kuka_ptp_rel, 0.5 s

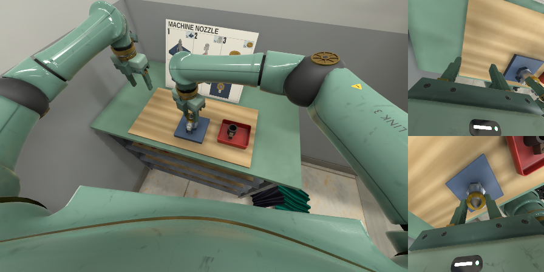R joints 92 -8 -101 68 117 -94 136, 463 96 108, -1 0 -100, -52 -85 0, 41. L joints 75 43 -59 80 115 -126 65, 558 310 164, 0 0 -100, -19 -98 0, 64. Torso joints 328. Base. Camera 135 7 547, 48 5 -87, 11 -99 0

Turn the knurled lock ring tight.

R: PTP_REL {A1 -2.24, A2 0.14, A3 3.28, A4 -0.42, A5 -1.78, A6 -3.69, A7 -21.13}
R: GRIP(51.5)
